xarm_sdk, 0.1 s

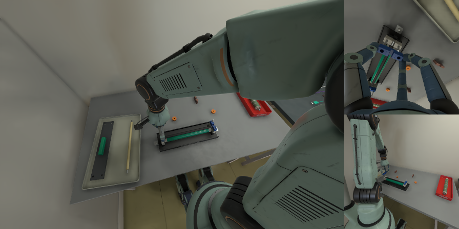R 307 186 117, 0 1 -100, 100 -1 0, 37, tips 0 -61 148, 7 6 147, -6 6 146. Base. Head -14 56. Camera 51 193 591, 54 -14 -83, -24 -97 0
arm.set_servo_cartesian([306.8, 185.7, 116.7, 179.9, -0.4, 89.4])
arm.set_gripper_position(221)
arm.move_thumb(0.0, -60.7, 147.8)
arm.move_index(7.5, 6.1, 146.9)
arm.move_middle(-6.4, 6.3, 146.4)
base.move(0.0, 0.0, 0.0)
head.move(-14.1, 56.0)

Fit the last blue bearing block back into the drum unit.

arm.set_servo_cartesian([306.7, 185.8, 115.8, 180.4, -0.5, 88.4])
arm.set_gripper_position(132)
arm.move_thumb(0.0, -47.7, 148.0)
arm.move_index(4.2, -1.7, 143.8)
arm.move_middle(-2.4, -2.5, 142.5)
base.move(-0.2, 0.1, 0.0)
